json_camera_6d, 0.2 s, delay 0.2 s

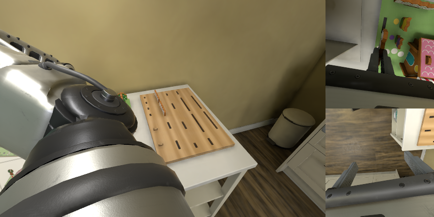R 305 63 196, 0 78 63, -44 -57 70, 110. L -317 51 585, 0 78 63, -24 -61 76, 7. Base. Head 64 39. Camera 520, 0 -78 -63
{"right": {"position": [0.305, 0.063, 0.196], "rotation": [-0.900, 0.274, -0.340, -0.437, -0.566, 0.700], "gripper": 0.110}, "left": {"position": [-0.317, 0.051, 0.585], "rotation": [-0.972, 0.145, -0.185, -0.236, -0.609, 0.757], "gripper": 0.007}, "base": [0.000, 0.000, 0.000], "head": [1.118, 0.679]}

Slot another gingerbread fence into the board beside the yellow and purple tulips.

{"right": {"position": [0.305, 0.063, 0.196], "rotation": [-0.900, 0.274, -0.340, -0.437, -0.565, 0.700], "gripper": 0.110}, "left": {"position": [-0.362, 0.083, 0.600], "rotation": [-0.958, 0.177, -0.225, -0.286, -0.601, 0.747], "gripper": 0.000}, "base": [0.000, 0.000, 0.000], "head": [1.118, 0.679]}
